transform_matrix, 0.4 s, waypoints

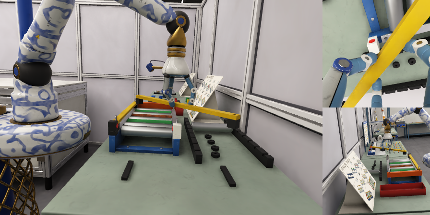R 556 -22 179, 1 0 -100, 71 70 1, 56, tips 0 -7 146, 44 26 147, -43 27 147. Base. Camera 535 -666 286, -3 98 -19, 100 4 4
matrix: -0.700 0.715 0.010 0.556 0.715 0.700 -0.002 -0.022 -0.008 0.006 -1.000 0.179; gripper: 0.056; thumb: 0.000 -0.007 0.146; index: 0.044 0.026 0.147; middle: -0.043 0.027 0.147
base: 0.000 0.000 0.000

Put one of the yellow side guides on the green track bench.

matrix: -0.949 0.315 0.017 0.554 0.315 0.949 -0.001 -0.168 -0.017 0.004 -1.000 0.181; gripper: 0.041; thumb: 0.000 0.005 0.140; index: 0.043 0.017 0.146; middle: -0.043 0.019 0.147
